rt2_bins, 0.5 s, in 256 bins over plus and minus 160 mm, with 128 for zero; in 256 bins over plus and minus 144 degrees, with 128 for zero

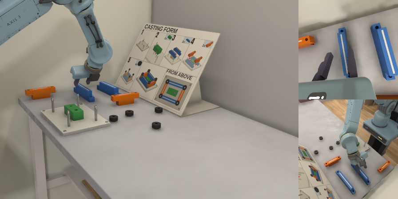R 596 272 63, 2 65 -76, 100 -3 0, 40. Camera 87 -837 390, 57 76 -31, 81 -59 4

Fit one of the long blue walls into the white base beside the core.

0 126 128 113 128 128 128 113
